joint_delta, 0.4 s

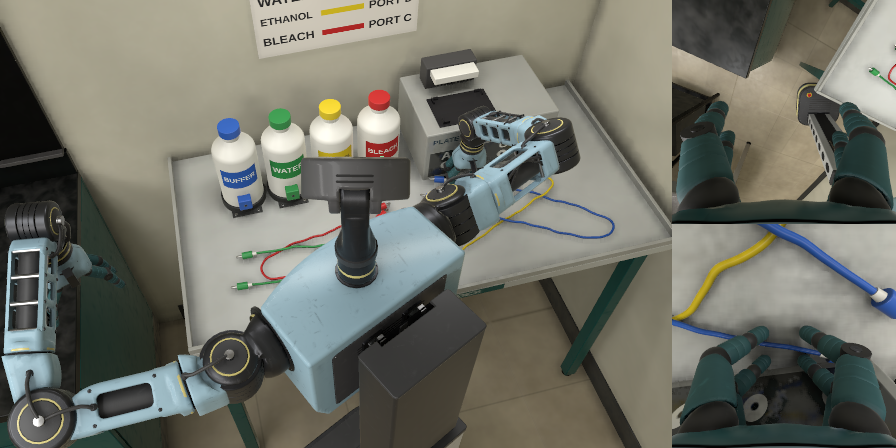R joints 56 97 -89 88 94 -54 -65, 326 -592 16, 5 -3 -100, 56 83 0, 31, tips 19 -23 131, 19 24 131, -19 24 131, -19 -23 131. L joints 99 76 -74 108 -80 112 -57, 409 365 317, 0 0 -100, 0 -100 0, 112, tips 19 66 131, 19 -66 131, -19 -66 131, -19 66 131. Torso joints 768. Base. Camera -389 349 1325, 50 -35 -79, -62 -79 -4

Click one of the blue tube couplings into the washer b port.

R478564474588501524422501t500500500i500500500m500500500r500499501 L500500500501500500501500 B500500500
